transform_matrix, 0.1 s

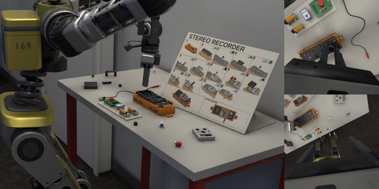R 308 -148 326, 0 0 -100, 0 -100 0, 110. L 403 99 87, -7 4 -100, 44 90 0, 20. Base. Camera -181 -1461 615, 32 89 -33, 94 -33 4
right matrix: 1.000 0.000 0.000 0.308 0.000 -1.000 0.000 -0.148 0.000 0.000 -1.000 0.326; gripper: 0.110
left matrix: -0.897 0.437 -0.065 0.403 0.435 0.900 0.035 0.099 0.074 0.003 -0.997 0.087; gripper: 0.020
base: 0.000 0.000 0.000

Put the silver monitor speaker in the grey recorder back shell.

right matrix: 1.000 0.000 0.000 0.308 0.000 -1.000 0.000 -0.147 0.000 0.000 -1.000 0.327
left matrix: -0.922 0.381 -0.067 0.422 0.380 0.925 0.031 0.053 0.074 0.003 -0.997 0.086; gripper: 0.010
